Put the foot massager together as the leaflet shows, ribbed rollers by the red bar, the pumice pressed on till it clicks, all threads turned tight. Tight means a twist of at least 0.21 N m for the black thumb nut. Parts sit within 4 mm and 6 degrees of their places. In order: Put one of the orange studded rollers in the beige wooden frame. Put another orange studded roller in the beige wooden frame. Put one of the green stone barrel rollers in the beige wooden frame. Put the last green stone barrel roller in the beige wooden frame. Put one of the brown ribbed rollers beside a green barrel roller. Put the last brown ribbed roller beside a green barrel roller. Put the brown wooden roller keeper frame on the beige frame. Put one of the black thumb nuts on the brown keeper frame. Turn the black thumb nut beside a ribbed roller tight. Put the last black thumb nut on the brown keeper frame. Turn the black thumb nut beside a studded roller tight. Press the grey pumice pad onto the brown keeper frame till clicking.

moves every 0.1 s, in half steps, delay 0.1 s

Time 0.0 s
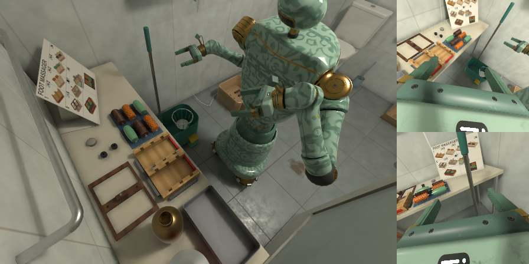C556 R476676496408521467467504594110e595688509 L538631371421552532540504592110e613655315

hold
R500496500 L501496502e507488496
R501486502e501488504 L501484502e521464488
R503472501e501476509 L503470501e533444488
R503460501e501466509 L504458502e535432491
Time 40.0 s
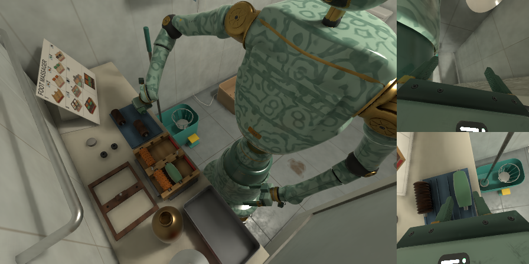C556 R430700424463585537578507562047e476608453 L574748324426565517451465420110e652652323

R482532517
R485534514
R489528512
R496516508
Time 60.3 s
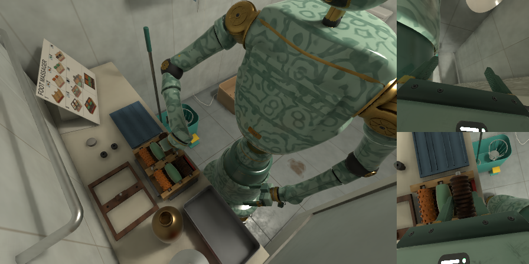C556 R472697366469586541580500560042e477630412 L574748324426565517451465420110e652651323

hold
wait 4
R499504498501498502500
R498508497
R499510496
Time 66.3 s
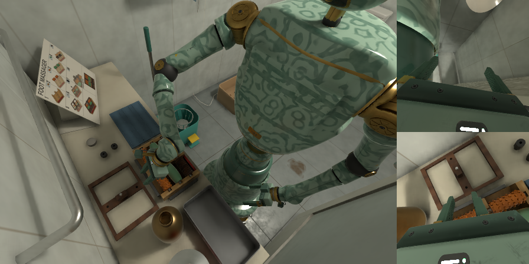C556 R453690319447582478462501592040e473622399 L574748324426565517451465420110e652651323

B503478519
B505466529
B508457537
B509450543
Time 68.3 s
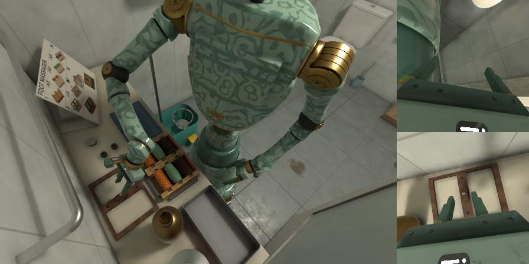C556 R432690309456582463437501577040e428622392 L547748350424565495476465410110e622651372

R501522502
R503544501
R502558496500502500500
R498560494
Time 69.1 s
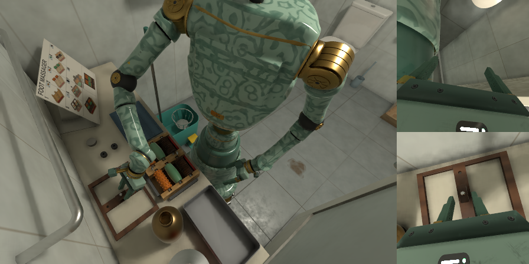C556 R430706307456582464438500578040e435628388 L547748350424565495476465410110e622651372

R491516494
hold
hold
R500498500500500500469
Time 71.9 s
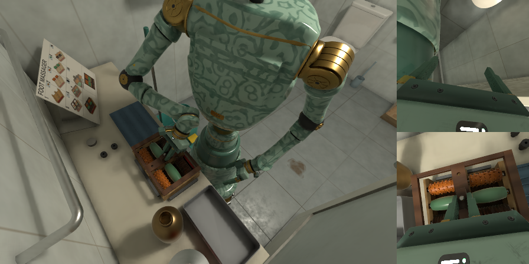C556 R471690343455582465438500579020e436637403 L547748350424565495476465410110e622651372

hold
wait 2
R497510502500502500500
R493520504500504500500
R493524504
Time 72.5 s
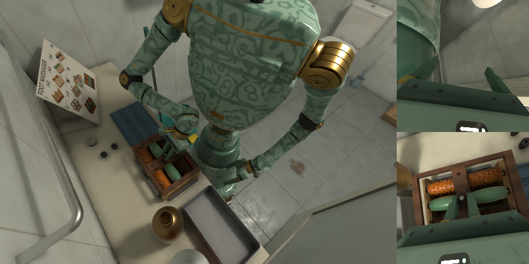C556 R470692343454582465439500579020e436637403 L547748350424565495476465410110e622651372

R497522502
R500526500
R500528500
R501518502
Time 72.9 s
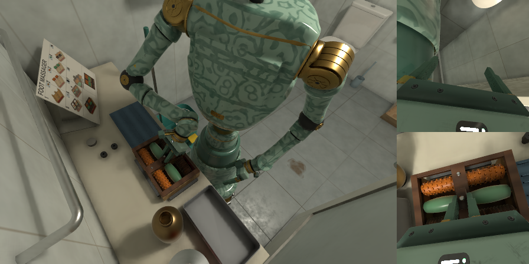C556 R470698343454582466440500580020e437638403 L547748350424565495476465410110e622651372

R501506502
hold
hold
R500500500500500500514
hold
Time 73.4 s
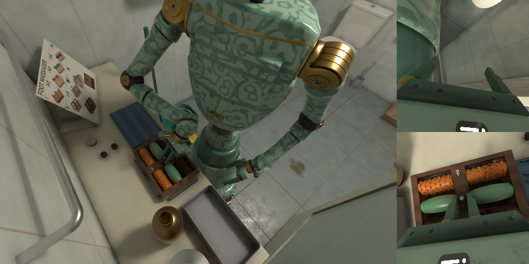C556 R470699344454582465440500580020e437638403 L547748350424565495476465410110e622651372

hold
hold
R501484502
R505456504
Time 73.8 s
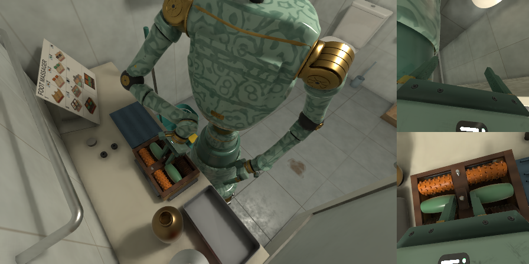C556 R470699344454582466440500580034e437638403 L547748350424565495476465410110e622651372

R495440511502502496510
R470438517506504491500
R442456524510506486500
R416486529511508481500
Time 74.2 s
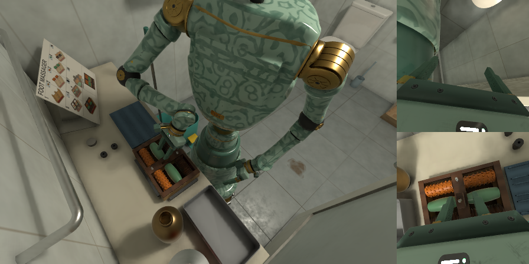C556 R466687346458585468441501581044e433636406 L547748350424565495476465410110e622651372

R403506530513510480500
R401510532515512478500
R403510530513512477500
R404510529513510477500
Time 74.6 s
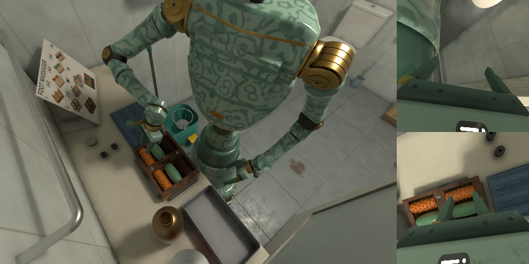C556 R446688353470593480448502585044e420623418 L547748350424565495476465410110e622651372

R403510530513510477500
R401510532513510477500
R403508530513510477500
R406508531515510478500
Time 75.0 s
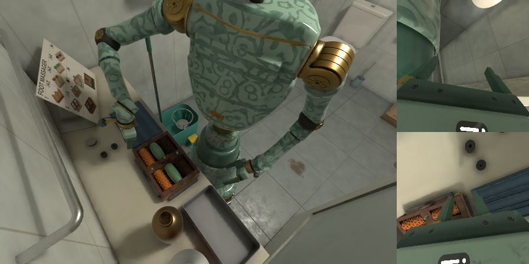C556 R426691359485598490454502589044e414612429 L547748350424565495476465410110e622651372

R412520529513510480500
R424542523511508483500
R449554517507504488500
R478556507
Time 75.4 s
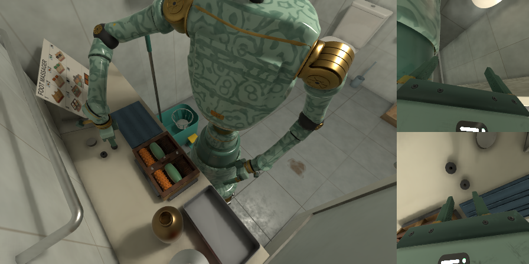C556 R408697365499600499460500592044e413610431 L547748350424565495476465410110e622651372

R495542503
hold
hold
R503500501
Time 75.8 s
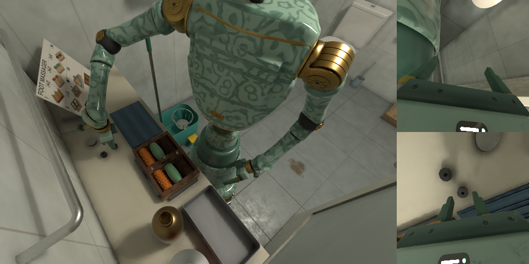C556 R407704365500600500460500592044e415614428 L547748350424565495476465410110e622651372

hold
hold
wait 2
R499518498
R497534499
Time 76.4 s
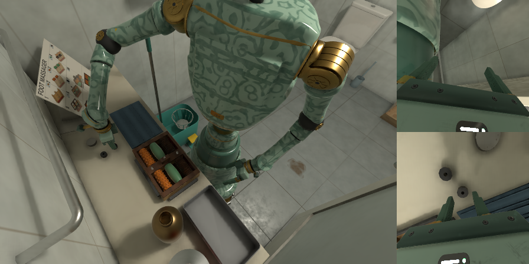C556 R407704365500600500460500592044e415614428 L547748350424565495476465410110e622651372

R499540498
R499532498
R501518502
hold
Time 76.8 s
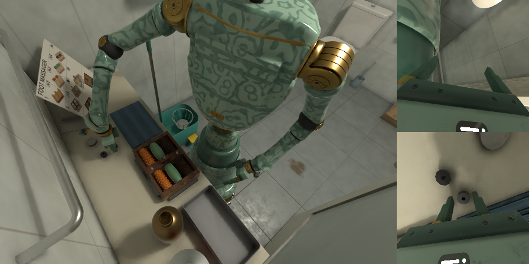C556 R406712365500600500460500592044e417618425 L547748350424565495476465410110e622651372

hold
R500500500500500500471
hold
hold
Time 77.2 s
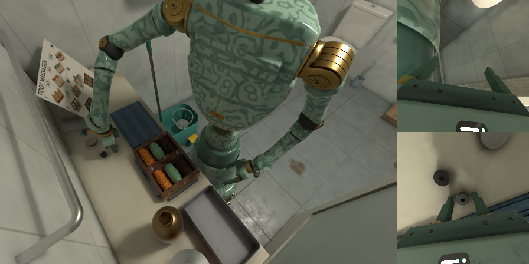C556 R406712365500600500460500592042e417618425 L547748350424565495476465410110e622651372

hold
R500494500
R500466500
R500434500
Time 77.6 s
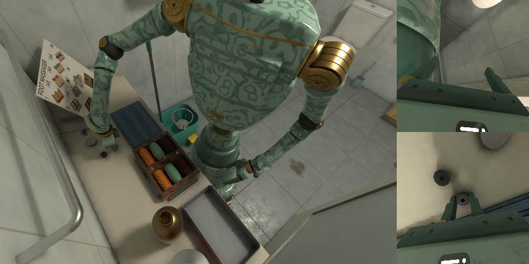C556 R406712365500600500460500592029e417618425 L547748350424565495476465410110e622651372

R504408499
R513398498502496499500e479446523
R543410493502486499500
R575436491502474499500
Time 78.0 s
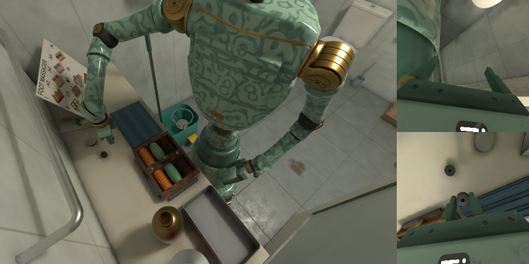C556 R408692365499600499458500591029e413609431 L547748350424565495476464410110e622651372

R599464487502466499500
R610488485502462499500
R613500483502460499500
R616504484501460497500
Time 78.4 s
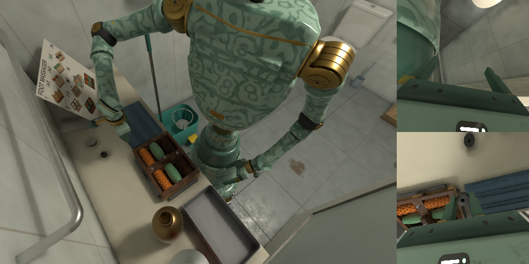C556 R426686362499600500440500580029e413608429 L547748350424565495476464410110e621651372

R616502484499460498500
R613502486500460500500
R613502486500460500500
R613502483499460498500
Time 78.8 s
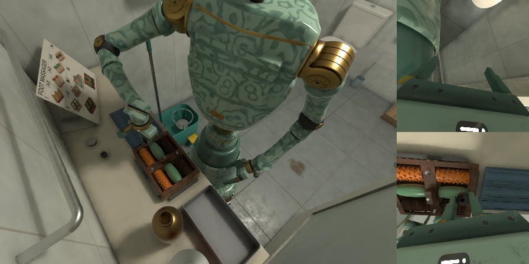C556 R454687358499600500417500555029e415614419 L547748350424565495476465410110e621651372

R613502483501462497500
R610502485500462500500
R590500488500470500500
R567500492499478498500
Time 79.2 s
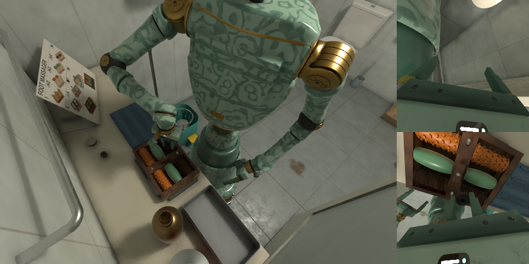C556 R477687355500600500405500530029e423622404 L547748350424565495476465410110e621651372

R537500495499488498500
hold
hold
hold
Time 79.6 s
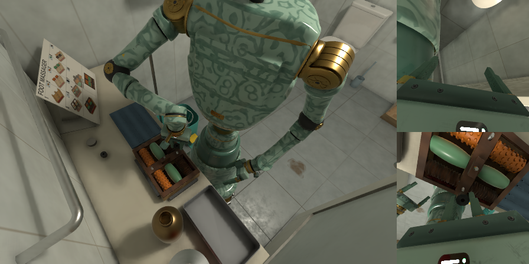C556 R484687354500600500403500523029e427624398 L547748350424565495476465410110e621651372

hold
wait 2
R498522501
R499542503
R501544502500498500500
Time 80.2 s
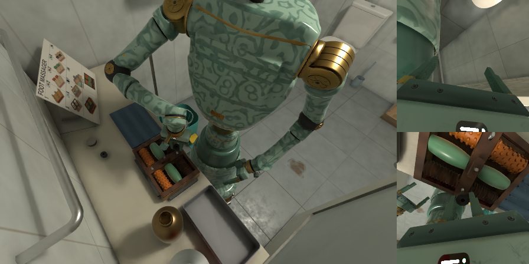C556 R483691354500600500403500523029e427625399 L547748350424565495476465410110e621651372

R500536500
R501528502500500500500
R501522502500508500500
R500512500500544500500
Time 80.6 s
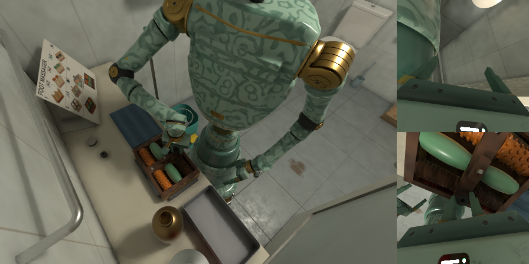C556 R484698354500600500403500523029e429629400 L547748350424565495476465410110e621651372

R500506500500584500500
R500506500500604500500
R500506500500610500500
R500506500500610500500
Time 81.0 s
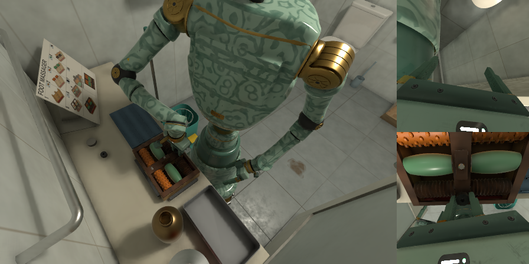C556 R484698354500600500432500574029e431631402 L547748350424565495476464410110e621651372

R500504500498608501500
R498504501498610501500
R498504501500610500500
R498504501500610500500
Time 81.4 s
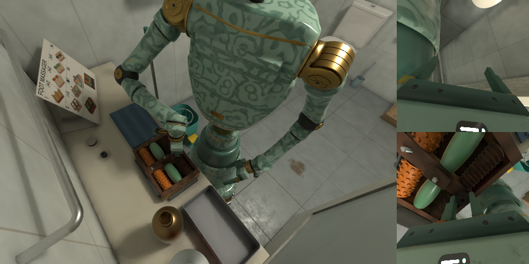C556 R484698354500600500505500600029e432634404 L547748350424565495476465410110e621651372

R498504501500608500500
R498504501500608500500
R498504501500610500500
R498504501500610500500
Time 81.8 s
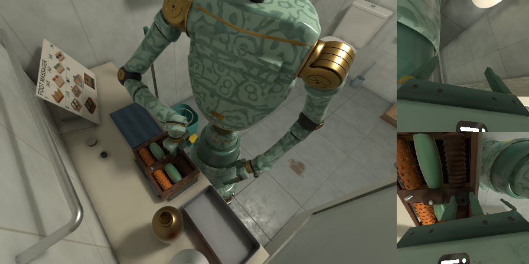C556 R484698354500600500567500574029e434636406 L547748350424565495476465410110e621651372

R499504503500608500500
R501504502500610500500e517522518
R501504502500608500500
R501504502500610500500
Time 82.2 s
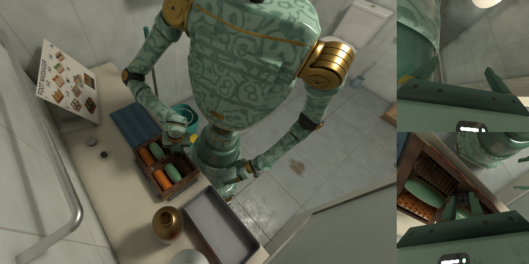C556 R483699354500600500600500494029e437640409 L547748350424565495476465410110e622651372

R501504502500610500500
R501504502500610500500
R501504502500608500500
R501502502500610500500
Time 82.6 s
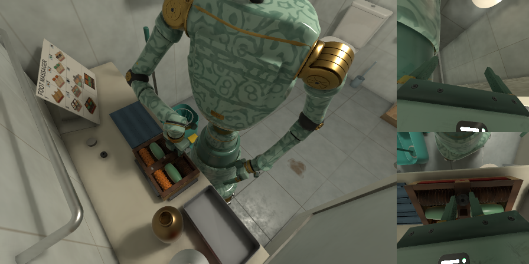C556 R483699354500600500573500432029e440643412 L547748350424565495476465410110e622652372

R503502501500602500500
R503502501501566502500
hold
R503502501500504500500
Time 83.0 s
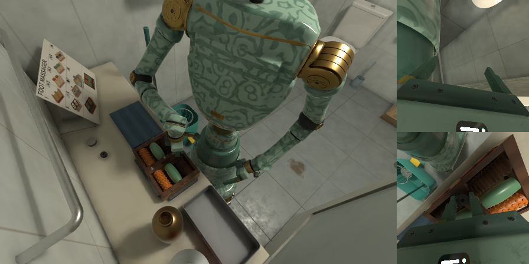C556 R483699354500600500514500401029e443646414 L547748350424565495476464410110e622652372

hold
hold
R503502501500500500510
R503502501500500500507
hold
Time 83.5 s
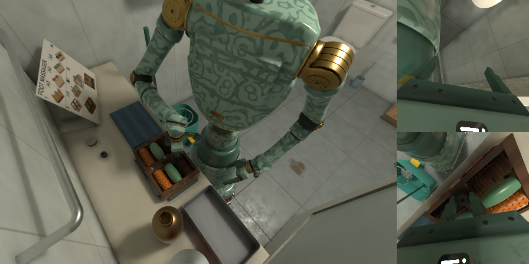C556 R483699354500600500514500401039e443646414 L547748350424565495476465410110e622652372

R500500500
R500500500500494500500
R500500500500456500500
R500498500500414500500
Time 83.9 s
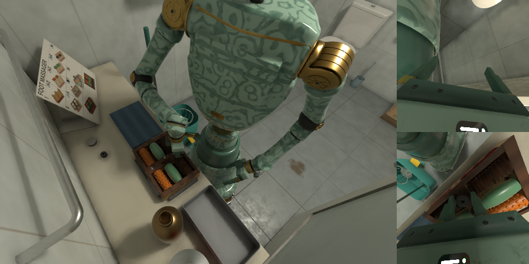C556 R484699354500600500519500402036e443646414 L547748350424565495476465410110e622652372

R498498501500394500500
R500498500502392499500
R500498500502390499500
R500500500500390500500
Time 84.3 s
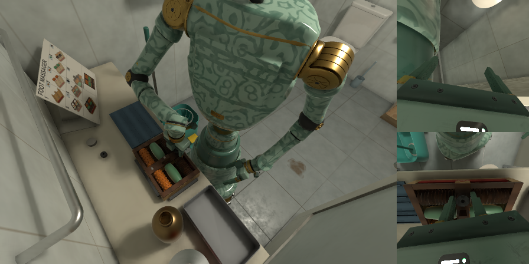C556 R484699354500600500582500442036e439643411 L547748350424565495476464410110e622652372

R498500501500390500500
R498498501502392499500
R500498500502390499500
R500500500500392500500
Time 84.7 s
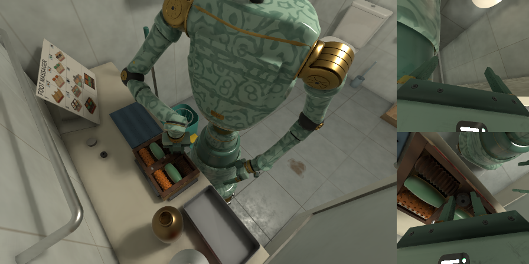C556 R483699354500600500598500519036e436639409 L547748350424565495476465410110e622652372

R501500502500390500500e493490493
R500498500500390500500
R500498500500390500500
R500500500500390500500
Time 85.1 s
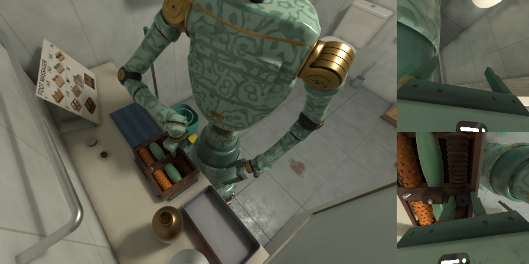C556 R484699354500600500554500584036e434637406 L547748350424565495476465410110e622651372

R501500502502390499500
R498498501500392500500
R500498500500392500500
R500498500500390500500
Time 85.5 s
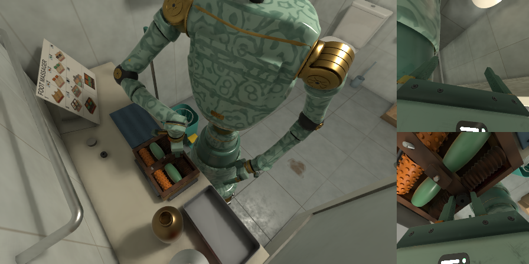C556 R483699354500600500477500597036e432633404 L547748350424565495476465410110e622651372

R500498500500390500500
R500500500500390500500e496492493
R500500500500388500500
R500498500502390499500
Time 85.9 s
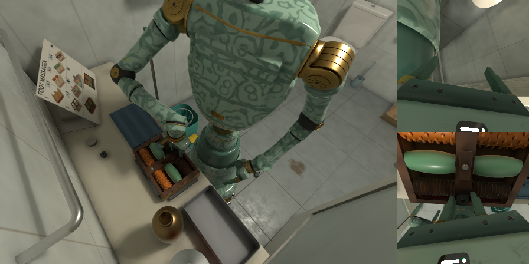C556 R484699354500600500413500550036e430631401 L547748350424565495476465410110e622651372

R500498500500392500500
R500500500500390500500
R498500501500390500500
R500498500502390499500
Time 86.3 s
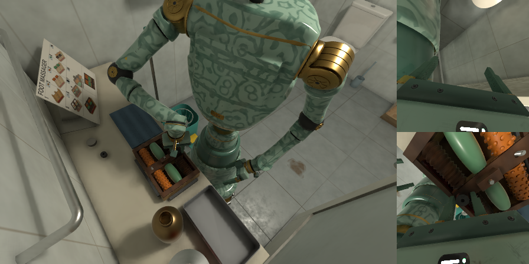C556 R483699354500600500404500472036e429628399 L547748350424565495476465410110e622651372

R500498500502390499500
R501498502500400500500e497492495
R500498500500436500500
hold
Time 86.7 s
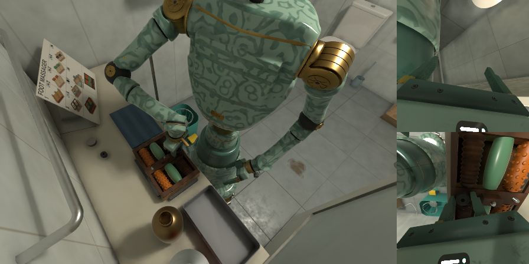C556 R484698354500600500449500414036e428625396 L547748350424565495476465410110e622651372

R500500500
R501500502500500500479
hold
hold
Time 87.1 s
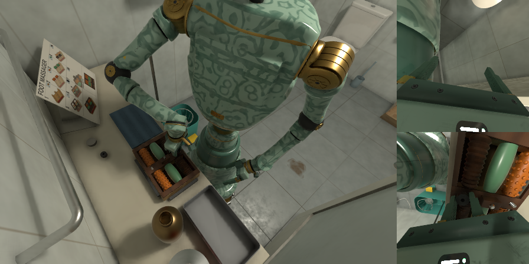C556 R484698354500600500453500412029e428625396 L547748350424565495476465410110e622651372

hold
R500500500500508500500
R500500500500546500500
R500500500500588500500
R500500500500606500500
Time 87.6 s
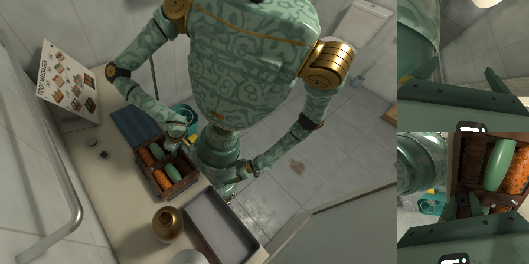C556 R484698354500600500447500415029e428625397 L547748350424565495476465410110e622651372

R500500500498612501500
R500500500498612501500
R500500500498610501500
R500500500498610501500
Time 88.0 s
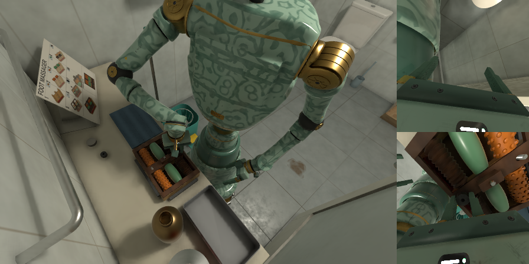C556 R484698354500600500401500487029e429628399 L547748350424565495476465410110e622651372

R500500500498612501500
R500500500500614500500
R498498501500610500500e509518513
R498498501501610502500
